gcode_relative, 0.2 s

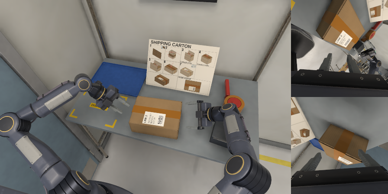R 626 -31 990, -1 78 -63, -79 -40 -47, 110. L 461 242 1100, 23 -60 -77, 67 -48 57, 44. Base. Camera 122 -166 1832, 48 37 -79, 50 -86 -10

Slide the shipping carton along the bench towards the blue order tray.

T1 G91 G1 X6.8 Y-8.1 Z0.1 A0.8 B4.1 C-6.2 S109.9
T2 G91 G1 X-28.5 Y-3.3 Z18.4 A-0.6 B-7.8 C-7.8 S51.9
